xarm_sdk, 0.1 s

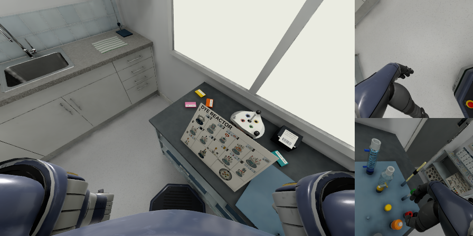R -151 -654 943, 1 0 -100, -17 -99 -1, 37, tips 15 21 124, 24 72 125, 7 74 125, -10 40 66, -21 39 59. L 28 467 594, -38 -44 -81, -38 -73 57, 96, tips 15 12 123, 21 -106 124, 4 -106 125, -13 -107 122, -28 -104 102. Base. Camera 102 2 1570, 57 2 -82, 4 -100 0
right.set_servo_cartesian([-151.0, -653.7, 942.5, -179.7, -0.4, -9.7])
right.set_gripper_position(330)
right.move_thumb(15.0, 20.7, 124.1)
right.move_index(23.5, 72.4, 125.1)
right.move_middle(6.6, 73.5, 125.2)
right.move_ring(-10.1, 39.9, 65.8)
right.move_little(-21.3, 38.7, 59.5)
left.set_servo_cartesian([28.5, 467.0, 594.5, 144.8, 6.3, -32.1])
left.set_gripper_position(850)
left.move_thumb(15.1, 12.0, 123.1)
left.move_index(21.1, -105.7, 124.2)
left.move_middle(4.0, -106.2, 125.3)
left.move_ring(-12.5, -106.9, 121.5)
left.move_little(-28.1, -104.4, 102.2)
base.move(0.0, 0.0, 0.0)

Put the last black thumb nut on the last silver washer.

right.set_servo_cartesian([-201.7, -666.1, 929.1, -179.8, 0.1, -14.7])
right.set_gripper_position(331)
right.move_thumb(15.0, 20.0, 123.9)
right.move_index(24.4, 73.3, 125.0)
right.move_middle(6.5, 74.3, 125.0)
right.move_ring(-10.2, 40.1, 65.4)
right.move_little(-20.9, 38.7, 59.5)
base.move(-0.1, 0.0, 0.0)
